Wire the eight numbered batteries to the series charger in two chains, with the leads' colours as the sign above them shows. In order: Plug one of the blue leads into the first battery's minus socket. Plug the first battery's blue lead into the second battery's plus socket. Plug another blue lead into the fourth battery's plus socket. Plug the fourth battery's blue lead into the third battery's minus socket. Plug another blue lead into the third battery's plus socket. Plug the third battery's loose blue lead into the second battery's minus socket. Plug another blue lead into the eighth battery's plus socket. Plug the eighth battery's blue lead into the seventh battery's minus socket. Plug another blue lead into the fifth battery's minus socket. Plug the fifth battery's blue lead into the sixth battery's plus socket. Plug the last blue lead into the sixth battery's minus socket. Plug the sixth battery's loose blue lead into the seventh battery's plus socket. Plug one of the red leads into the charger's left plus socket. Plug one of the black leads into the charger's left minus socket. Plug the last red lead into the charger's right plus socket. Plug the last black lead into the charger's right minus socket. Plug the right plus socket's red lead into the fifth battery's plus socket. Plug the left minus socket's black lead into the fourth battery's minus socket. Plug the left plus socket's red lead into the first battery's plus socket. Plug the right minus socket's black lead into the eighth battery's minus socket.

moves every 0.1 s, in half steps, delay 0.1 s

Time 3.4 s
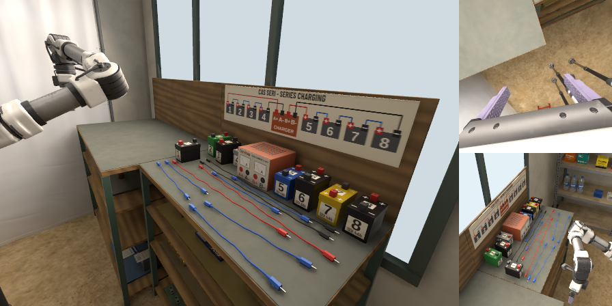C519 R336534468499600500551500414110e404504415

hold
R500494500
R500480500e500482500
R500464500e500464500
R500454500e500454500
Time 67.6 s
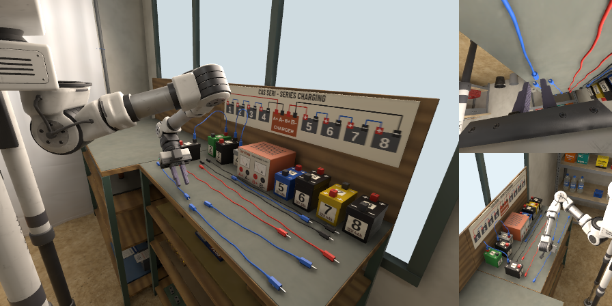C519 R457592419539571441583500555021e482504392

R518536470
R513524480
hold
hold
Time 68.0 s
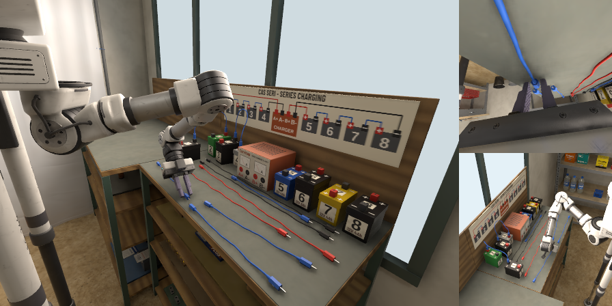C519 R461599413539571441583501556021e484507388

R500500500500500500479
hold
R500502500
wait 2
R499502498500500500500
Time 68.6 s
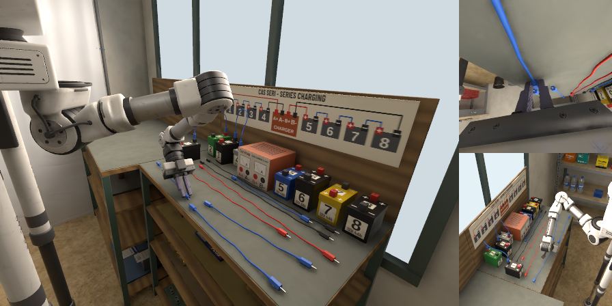C519 R461599413539571441583501556013e485508387

hold
hold
R501494502503504503500
R504484507508508506500e497480476
R508470519515516508500
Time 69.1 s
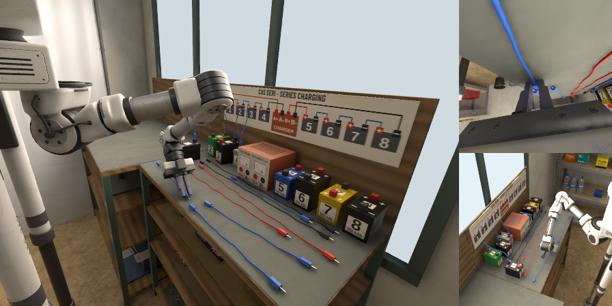C519 R461598413537572441584501554013e485507387

R512462528520522511500
R515460537522524512500
R517462543524526512500
R518464549526526509500
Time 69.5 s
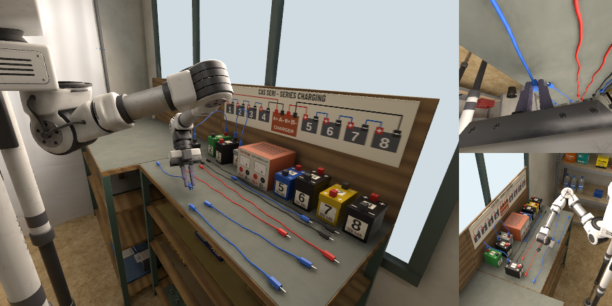C519 R464590420523582448591501541013e484502377

R519466551528526509500
R516468549527526507500e497494470
R516470549527526507500e497496474
R517470551527526507500e498500478
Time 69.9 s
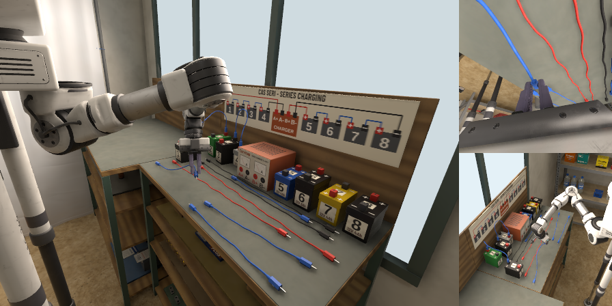C519 R467583430509592462597500523013e483501369

R518470553528526504500e500504477
R516472554530526502500e499502482
R516474554530526502500
R516474554527528500500
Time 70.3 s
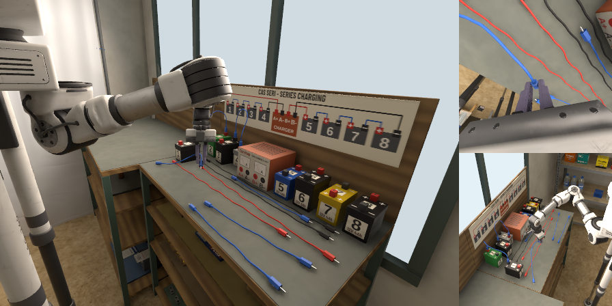C519 R471577441501598480600500504013e483501365

R516472556527528498500
R515474558529526498500
R516474556530526495500e498498492
R516474556527526494500e497492497
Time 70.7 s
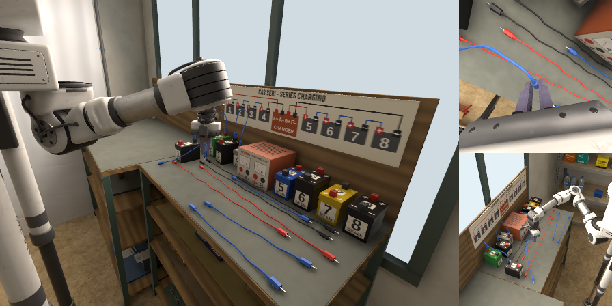C519 R474571453499600500599501485013e483502363

R514474556527526494500e498494501
R515476558527526492500
R515476558529526492500e504512505
R515476558528526490500e509526510
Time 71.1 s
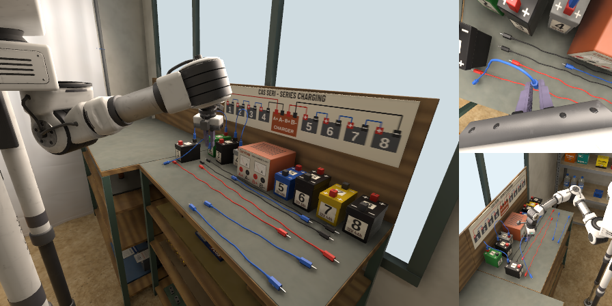C519 R477566464506598518594500466013e483501363

R515478558526526488500
R515480560525526486500
R515480560525526484500
R515480560525526484500
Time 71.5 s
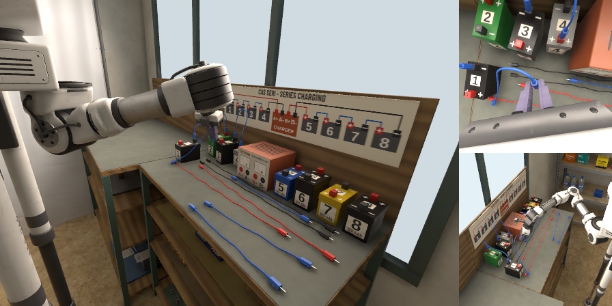C519 R480562477519592534586500449013e484504367

R517482560522526483500
R515484560522526483500e503510547
R515486560522526481500e505520553
R517494558522526481500
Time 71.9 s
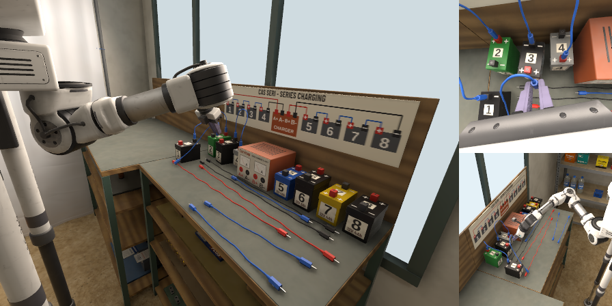C519 R483558489537583542575500434013e484503375

R518500553520524482500
R514504540514518485500
R509506524509512489500
R505504511
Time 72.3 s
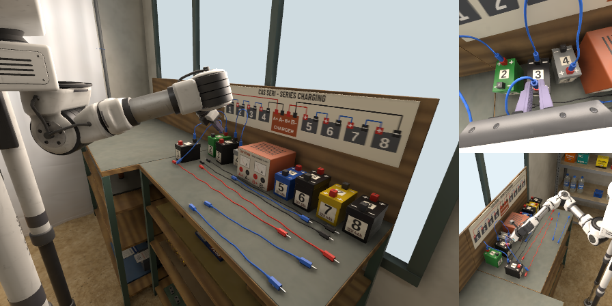C519 R487558499553572545564500424013e484506386

hold
hold
hold
hold
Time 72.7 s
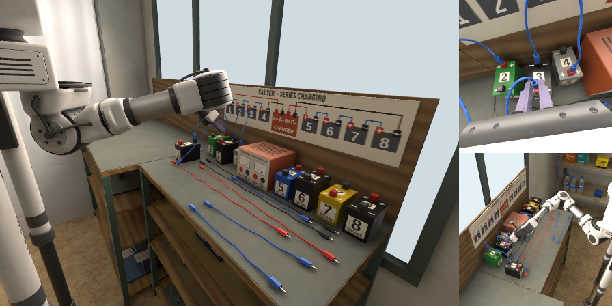C519 R487559500555571545563500423013e484506388

R500508500
R500516500499500498500
R500518500
R500516500e501502502
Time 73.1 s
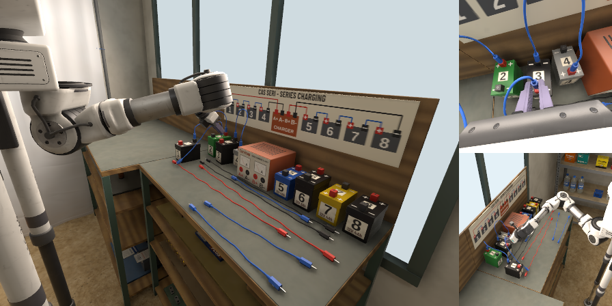C519 R487561500555571544563499423013e484507388

R500518500e501502502
R500516500
R500512500
R500508500
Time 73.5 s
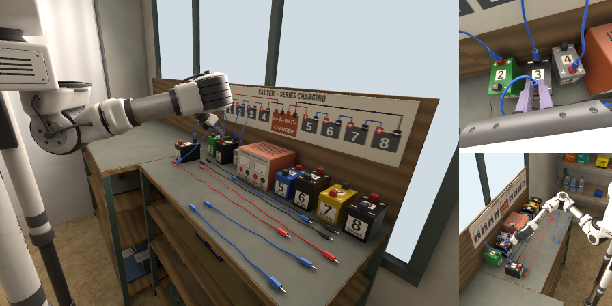C519 R487564499556570545563499423013e484508389

hold
hold
hold
R500514500
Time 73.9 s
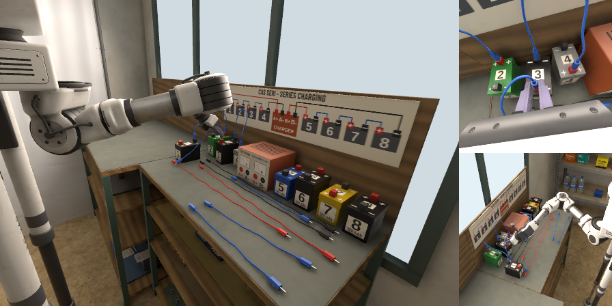C519 R487564499556570545563499423013e484508389

R502520501
R503526503
R505528503
R505528503
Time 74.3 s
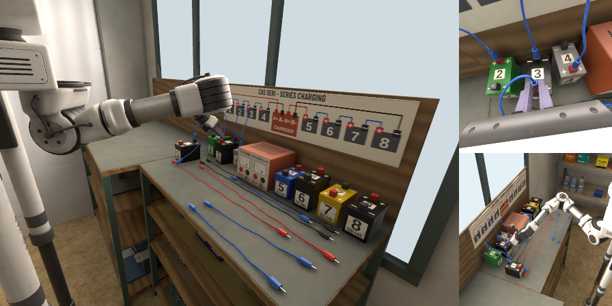C519 R487565499556570545563499423013e485509389

R505518503
R502508501
R500500500
R500498500
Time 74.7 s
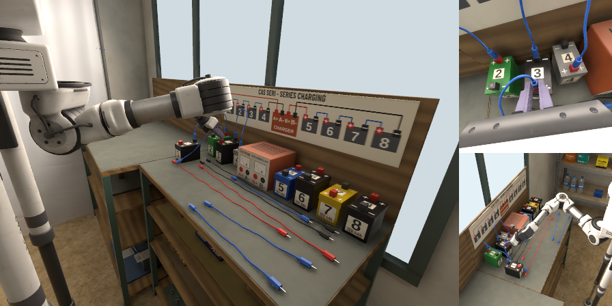C519 R487566499556570545563499423013e485510389

hold
hold
R500498500500500500512
hold
hold
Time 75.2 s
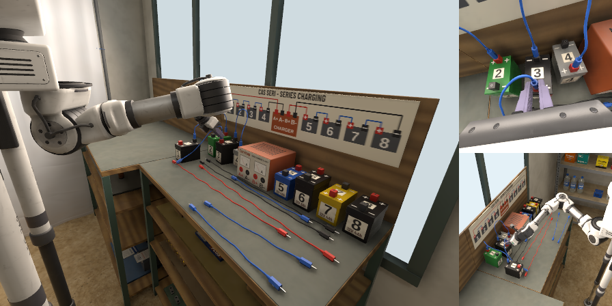C519 R487566499555571544563499423013e485510389

hold
hold
R500500500
R497496497
R491490492e497486497
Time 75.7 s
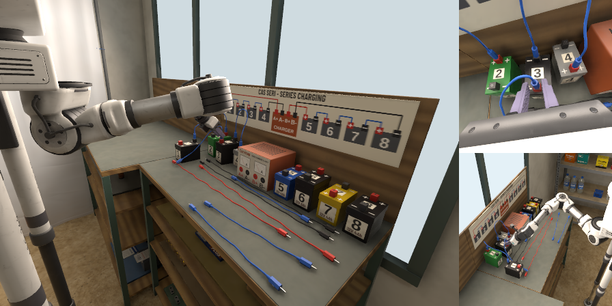C519 R487566499555571544563499423025e485510389

R479478485499502502500e494476495
R464464477496502507500
R447456470489504514500
R433456463483508520500
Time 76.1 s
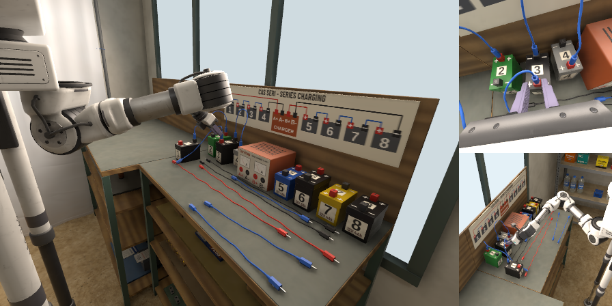C519 R483561497554572543563500422025e484506387

R419462465480512525500e492488523
R409474468481512528500e497510532
R406488471480512531500
R405498474480512531500
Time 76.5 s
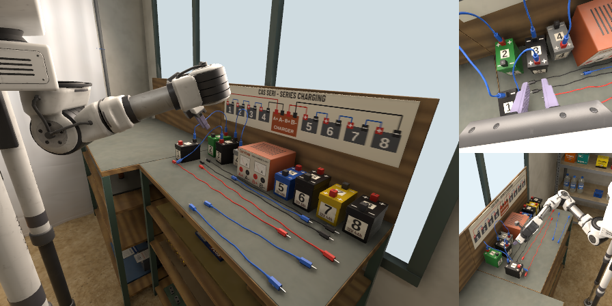C519 R467553490544585531557500418025e483503390

R403508476480512531500
R402522479482512530500e487498541
R410534483482512530500e488502539
R421546488484510530500e494524537
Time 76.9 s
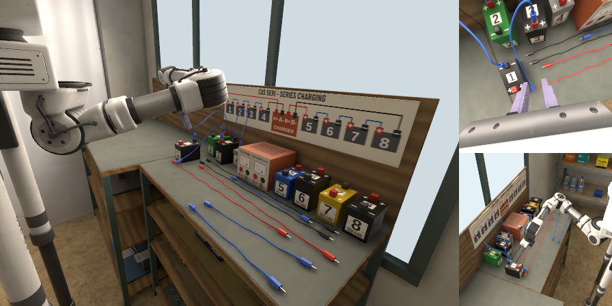C519 R447555484526595515550500414025e481505399

R440548493487508527500e500538529
R463540496491506519500e501532518
R480524497495504512500e502520508
R493512498497502505500
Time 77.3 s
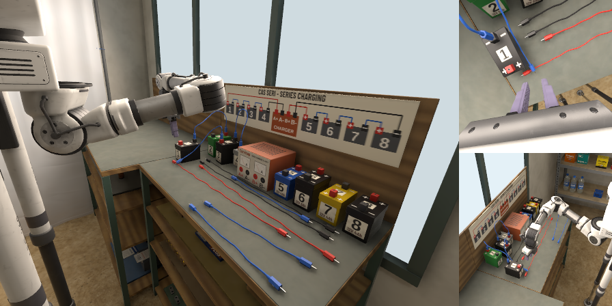C519 R435564483509599505545500411025e480510405

hold
hold
hold
R502502501503496503500
R507506502507492504500
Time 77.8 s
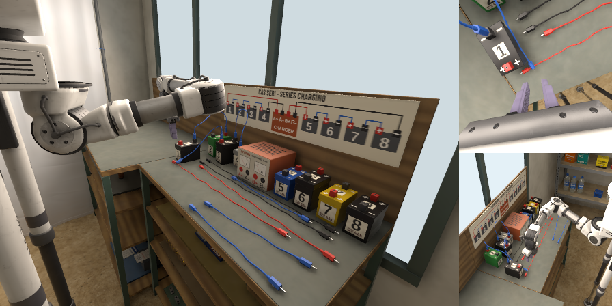C519 R434565482507600504544500410025e481511405

R511512501513484509500
R515516502518478511500
R521518502519474515500
R523518502520474517500
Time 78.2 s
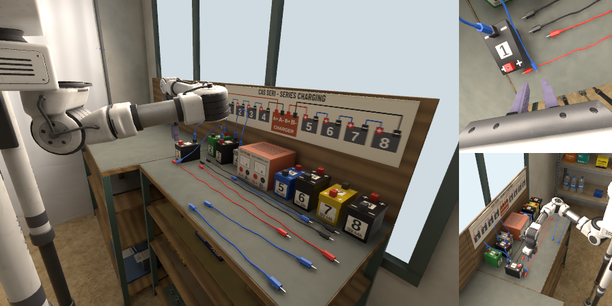C519 R436567483501599512553510416025e484517399

R523518502520474517500
R523516502518472518500e513558446
R523516502518472520500e507558452
R521518502516472520500
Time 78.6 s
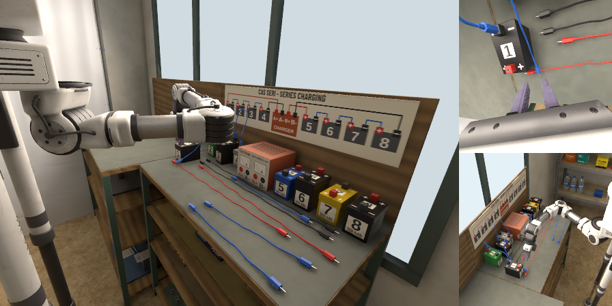C519 R440571483485596524565528430025e487529388

R519520501514472521500
R520520503514472521500
R520520503513472523500
R520522503513472523500
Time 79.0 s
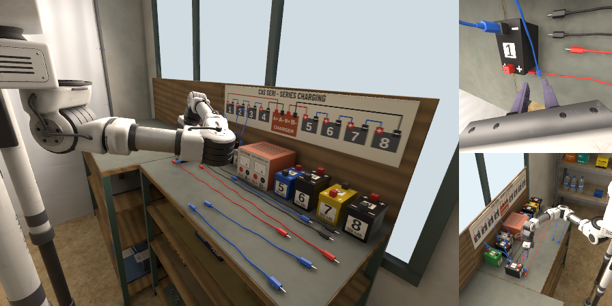C519 R445575483465589530572545448025e487542380

R516524504511472524500
R513524502509472522500
R511524503509472522500
R507524504509472524500
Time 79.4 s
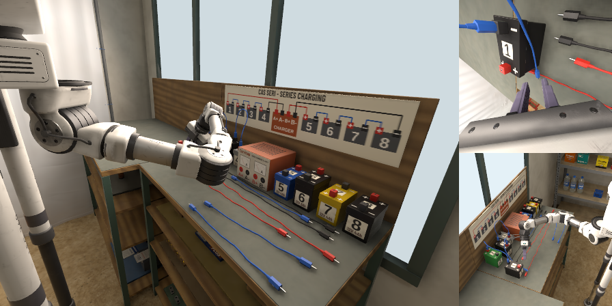C519 R448580484445579527571561466025e485554379

R504526505507472525500
R499524504504474522500
R495518504503480516500e493514527
R494510502501486512500
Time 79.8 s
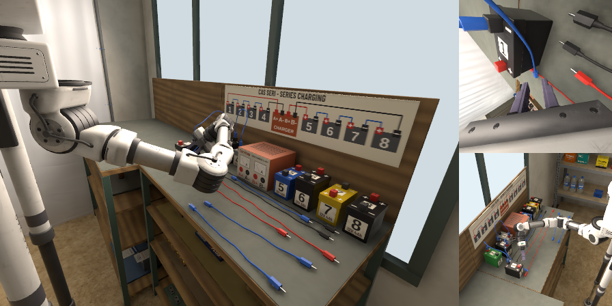C519 R449585485428567518565574483025e482562385

hold
hold
R500500500
hold
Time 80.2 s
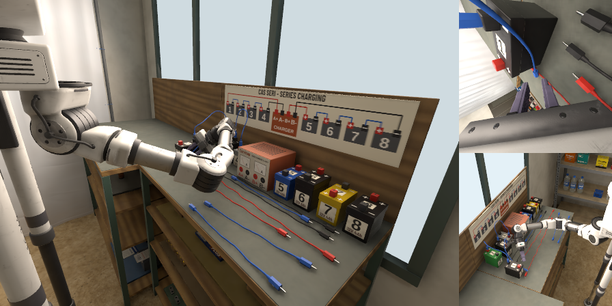C519 R448586485423563514561578488025e481563387

R498504501
R486514502497500503500
R471526506495500506500
R457538508493500506500
R450542508493500506500
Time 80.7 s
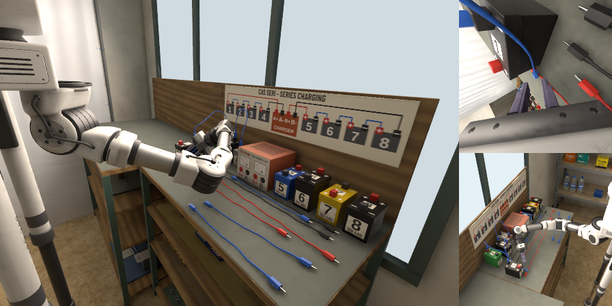C519 R445589485422561513560579486025e481565388

R460532505
R472522504
hold
hold
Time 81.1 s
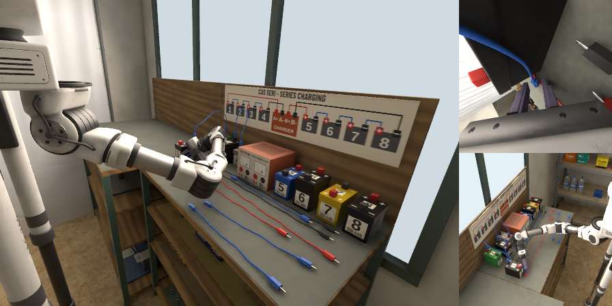C519 R437596487421560511558580484025e478570390

R500500500
R500500500500500500475
hold
hold
hold
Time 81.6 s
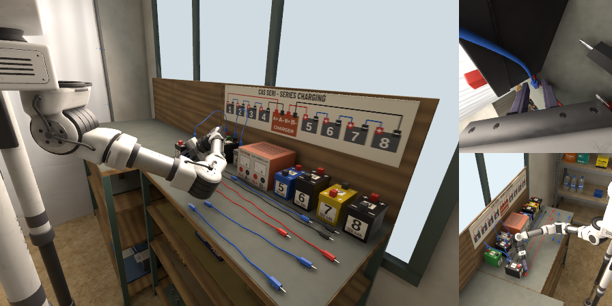C519 R437596487421560511558580484021e478570390

hold
hold
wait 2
R505490494501502496500
R513480486504506491500e515480473
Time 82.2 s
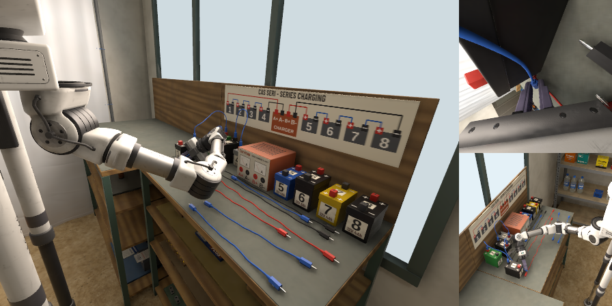C519 R437596487421560511558580484013e478570390

R528464469506512484500
R542452457508516477500
R552446451509518472500
R558446456510518470500
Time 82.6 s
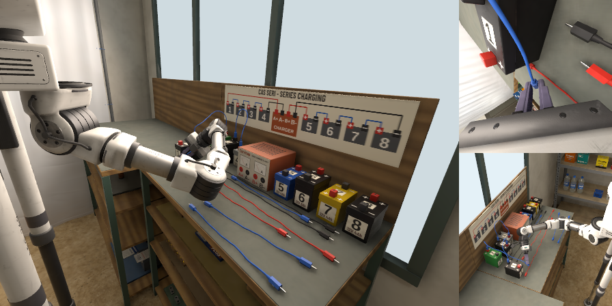C519 R443588480431569521567572482013e481565380

R563444465511518468500e516450435
R567442478511518468500e515446450
R566440499512516469500e513446467
R564442519514514469500e512448490
